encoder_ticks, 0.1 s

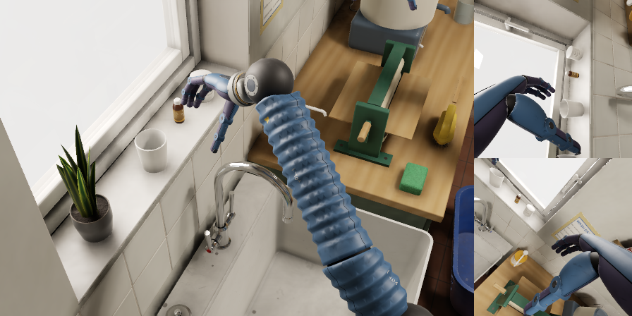R joints 146 40 -92 73 -83 97 -147, 728 -312 1472, 0 0 -100, 100 0 0, 116, tips 15 -27 139, 23 111 142, 6 111 142, -11 112 137. L joints 127 24 -83 58 84 -70 -13, 970 160 1375, 42 24 -88, -72 67 -16, 112, tips 15 22 141, 23 -105 143, 6 -105 142, -11 -105 138. Torso joints 242. Camera 537 906 2151, 30 -63 -72, -91 -42 -1
3711,2501,996,2873,1100,3150,374,116,15,-27,139,23,111,142,6,111,142,-11,112,137,3494,2319,1099,2706,3008,1257,1905,112,15,22,141,23,-105,143,6,-105,142,-11,-105,138,242

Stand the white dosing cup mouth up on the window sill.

done
